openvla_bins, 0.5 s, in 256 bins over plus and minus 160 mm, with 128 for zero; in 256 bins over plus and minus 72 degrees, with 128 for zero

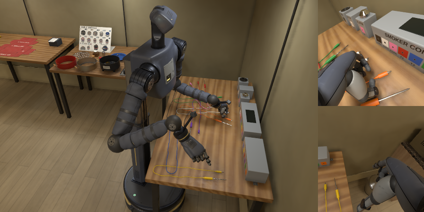R 193 236 1161, 27 62 74, 63 47 -62, 72, tips 15 -12 123, 15 106 124, 6 44 74, -10 40 66, -22 39 59. L 489 73 1813, 30 86 42, -53 51 -68, 11, tips 17 -29 106, 18 -65 108, 6 -43 74, -10 -40 66, -21 -39 59. Base. Camera 2032, -1 -80 -60

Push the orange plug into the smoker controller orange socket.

128 128 128 128 128 128 190 128 128 128 128 128 128 128 128 128 128 128 128 128 128 128 146 152 134 128 127 127 32 128 128 128 128 128 128 128 128 128 128 128 128 128 128 128 128 128 128
